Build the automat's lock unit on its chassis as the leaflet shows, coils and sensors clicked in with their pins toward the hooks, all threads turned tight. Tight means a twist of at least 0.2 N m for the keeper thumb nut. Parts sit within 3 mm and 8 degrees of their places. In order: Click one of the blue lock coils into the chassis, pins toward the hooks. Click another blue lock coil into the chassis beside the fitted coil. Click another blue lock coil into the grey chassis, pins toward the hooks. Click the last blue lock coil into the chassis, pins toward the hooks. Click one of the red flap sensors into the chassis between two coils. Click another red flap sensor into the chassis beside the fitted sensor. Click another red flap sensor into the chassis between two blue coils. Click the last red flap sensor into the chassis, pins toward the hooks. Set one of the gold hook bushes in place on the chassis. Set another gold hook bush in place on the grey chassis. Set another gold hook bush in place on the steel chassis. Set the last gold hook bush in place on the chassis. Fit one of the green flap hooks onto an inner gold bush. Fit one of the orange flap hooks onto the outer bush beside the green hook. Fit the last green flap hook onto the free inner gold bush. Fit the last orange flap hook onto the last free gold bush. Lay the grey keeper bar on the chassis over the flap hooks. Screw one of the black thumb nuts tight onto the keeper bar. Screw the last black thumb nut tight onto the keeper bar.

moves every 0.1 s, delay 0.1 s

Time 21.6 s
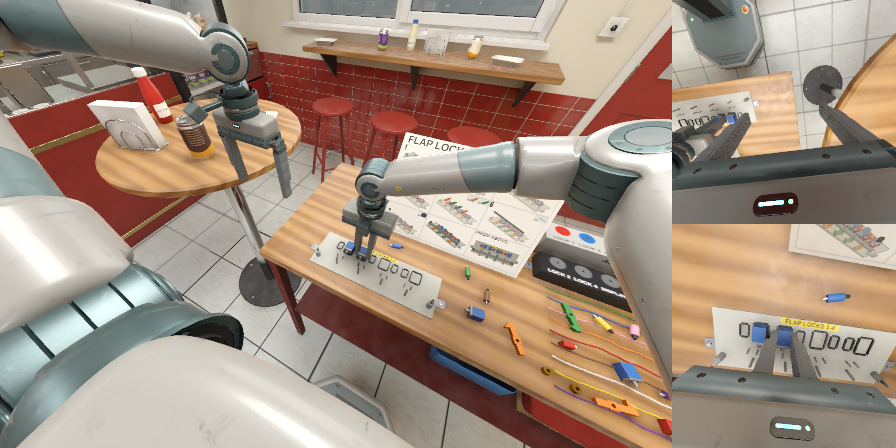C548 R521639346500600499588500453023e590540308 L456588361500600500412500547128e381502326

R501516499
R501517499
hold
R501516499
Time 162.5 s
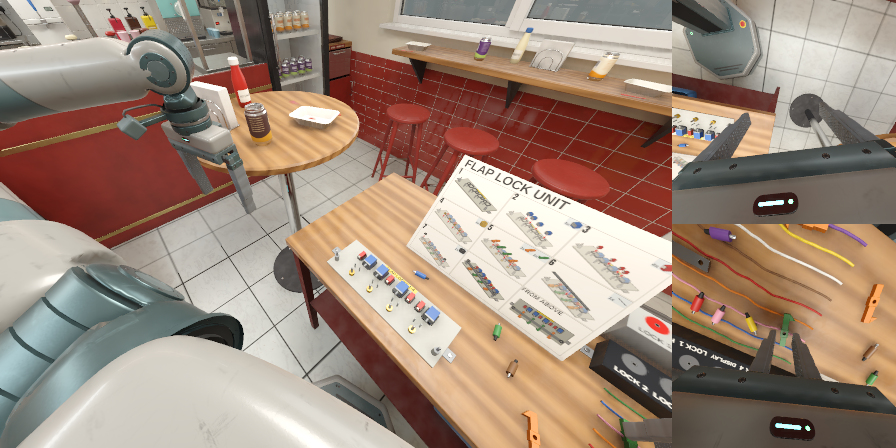C548 R636636248500600500412500548030e656553167 L437589348500600500412500547128e360530315

R499507500
R499514500
R499518500
R500517499
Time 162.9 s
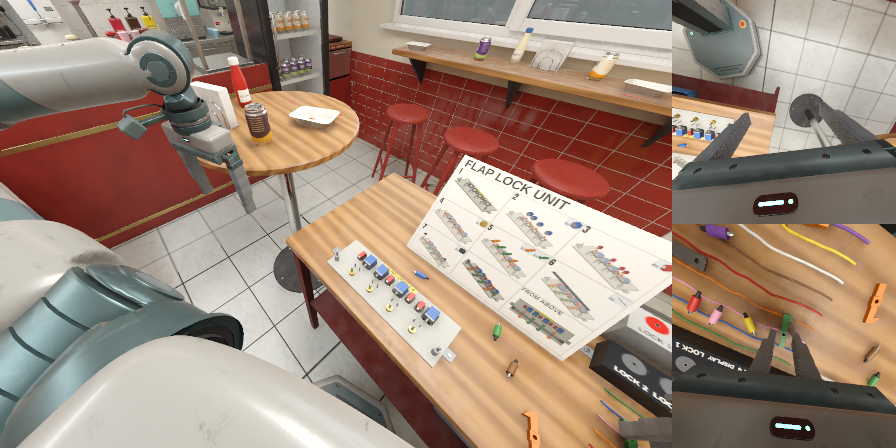C548 R636640248500600500412500548030e657553168 L437589348500600500412500547128e360530315

R500512499
R500508499
hold
hold
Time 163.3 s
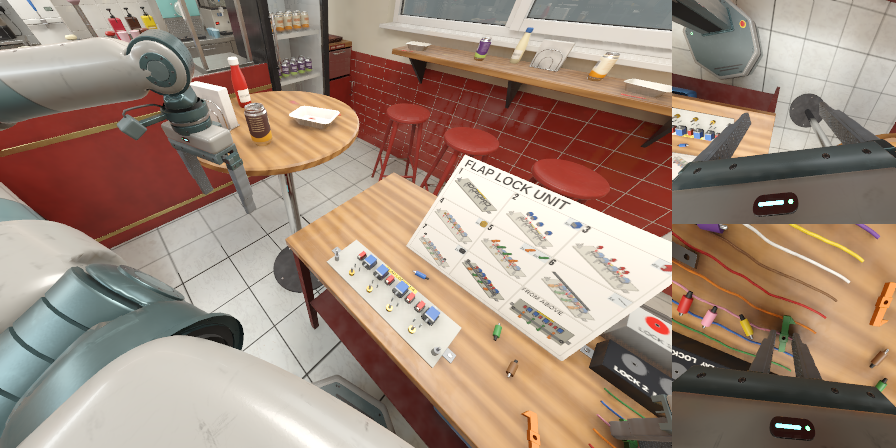C548 R636643248500600500412500548030e657554168 L437589348500600500412500547128e360530315

hold
R500499499500499500470
hold
hold
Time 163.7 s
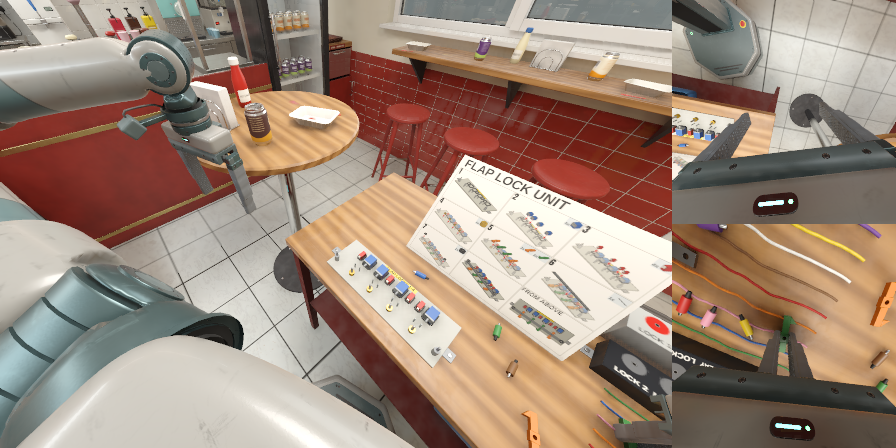C548 R636643248500600500412500548015e657554168 L437589348500600500412500547128e360530315

hold
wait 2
R499490499
R498479501
R490465508500501500500
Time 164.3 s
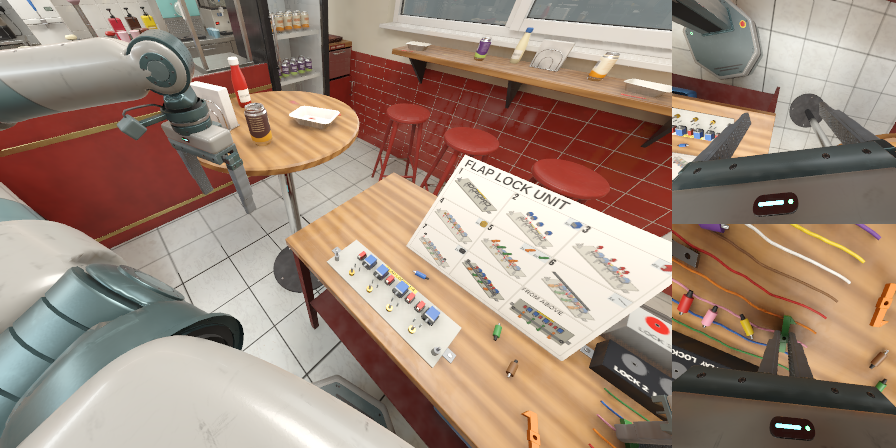C548 R636641248500600500412500548015e657554168 L437589348500600500412500547128e360530315

R479458517500502500500
R463464531500504500500e516485546 Le500500500
R450476542500505500500e520481571
R442488550500506500500e520480591
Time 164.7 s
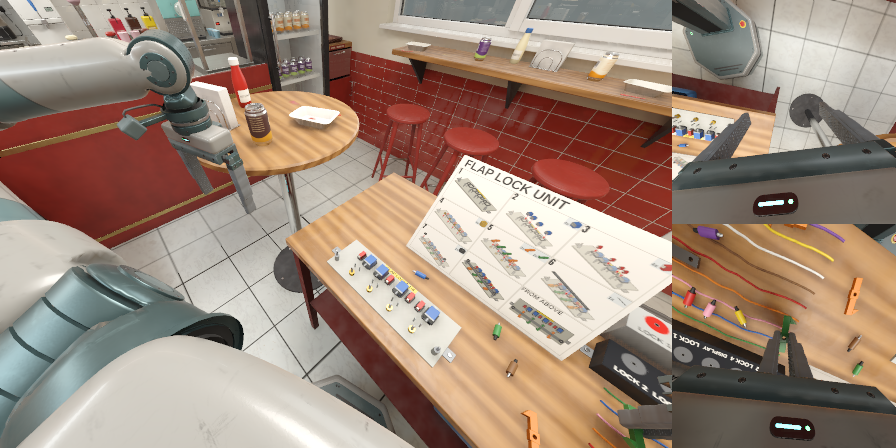C548 R625629258501600500414500551015e661550179 L437588348500600500412500547128e360529315

R438494553500506501500e514482602
R436497554500506501500e507483608
R435498554500506501500e499485610
R434498553501506501500
